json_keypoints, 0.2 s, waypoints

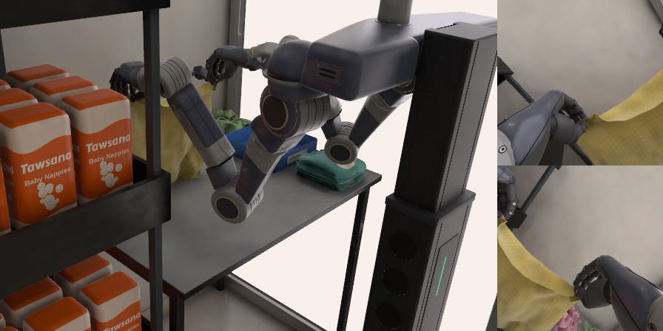R 560 -15 1100, 54 16 -83, 79 24 56, 0, tips 16 45 122, 22 56 125, 4 54 124, -12 52 122, -28 54 109. L 558 243 1104, 55 -8 -83, -82 11 -56, 0, tips 16 -43 122, 22 -58 125, 4 -58 124, -12 -54 122, -27 -55 110. Base. Camera -534 972 1560, 62 -65 -44, -70 -71 6
{"right": {"points": [495.6, -33.5, 1199.5, 552.4, -17.4, 1094.5, 568.2, -12.5, 1105.8], "thumb": [15.9, 45.2, 121.5], "index": [21.7, 56.3, 125.2], "middle": [4.3, 53.7, 124.2], "ring": [-12.3, 51.5, 121.8], "little": [-27.7, 53.6, 109.5]}, "left": {"points": [491.9, 252.2, 1203.7, 550.2, 243.8, 1098.6, 566.6, 241.6, 1109.8], "thumb": [16.2, -42.6, 121.7], "index": [21.5, -57.5, 124.9], "middle": [4.1, -57.6, 124.3], "ring": [-12.5, -54.1, 122.0], "little": [-27.5, -55.3, 109.5]}, "base": [0.0, 0.0, 0.000]}

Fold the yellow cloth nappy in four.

{"right": {"points": [503.2, -35.0, 1222.5, 566.5, -21.3, 1121.0, 582.0, -17.6, 1133.1], "thumb": [17.4, 56.5, 116.4], "index": [20.7, 46.6, 121.4], "middle": [4.6, 51.4, 122.8], "ring": [-12.3, 51.4, 121.8], "little": [-27.7, 53.5, 109.5]}, "left": {"points": [500.0, 254.4, 1224.4, 563.9, 243.7, 1123.0, 579.6, 241.3, 1135.1], "thumb": [16.9, -54.3, 116.7], "index": [20.7, -48.3, 121.5], "middle": [4.2, -54.5, 123.0], "ring": [-12.5, -54.0, 121.9], "little": [-27.4, -55.3, 109.5]}, "base": [-0.1, -0.1, 0.000]}
